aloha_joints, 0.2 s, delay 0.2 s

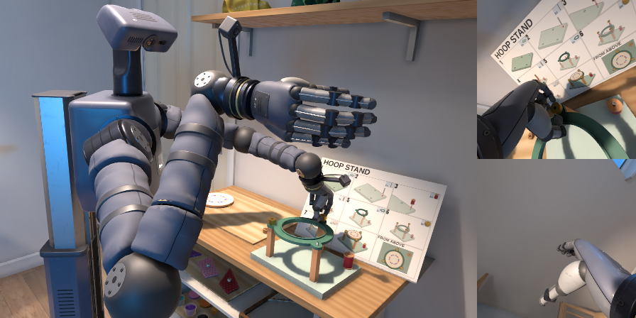R joints 34 66 14 142 14 -108 135, 427 -469 556, 99 -13 0, -13 -99 -7, 96, tips 15 -12 123, 21 106 124, 4 106 125, -13 107 122, -28 104 102. L joints 76 13 -85 79 41 -103 110, 611 71 132, 0 0 -100, -67 -74 0, 18, tips 17 -23 106, 17 -70 108, 6 -44 74, -10 -40 66, -22 -39 60. Torso joints 716. Base. Camera 227 -932 600, 11 96 -26, 99 -10 4
[1.319, 0.222, -1.484, 1.384, 0.723, -1.806, 1.926, 0.19, 0.017, -0.023, 0.106, 0.017, -0.070, 0.108, 0.006, -0.044, 0.074, -0.010, -0.040, 0.066, -0.022, -0.039, 0.060, 0.589, 1.146, 0.247, 2.470, 0.250, -1.887, 2.357, 1.00, 0.015, -0.012, 0.123, 0.021, 0.106, 0.124, 0.004, 0.106, 0.125, -0.013, 0.107, 0.122, -0.028, 0.104, 0.102, 0.716, 0.000, 0.000, 0.000]

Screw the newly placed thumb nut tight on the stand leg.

[1.316, 0.201, -1.476, 1.350, 0.725, -1.830, 1.955, 0.11, 0.018, -0.028, 0.106, 0.018, -0.064, 0.108, 0.006, -0.044, 0.074, -0.010, -0.040, 0.066, -0.021, -0.039, 0.060, 0.589, 1.146, 0.247, 2.471, 0.250, -1.887, 2.357, 1.00, 0.015, -0.012, 0.123, 0.021, 0.106, 0.124, 0.004, 0.106, 0.125, -0.013, 0.107, 0.122, -0.028, 0.104, 0.102, 0.716, 0.000, 0.000, 0.000]
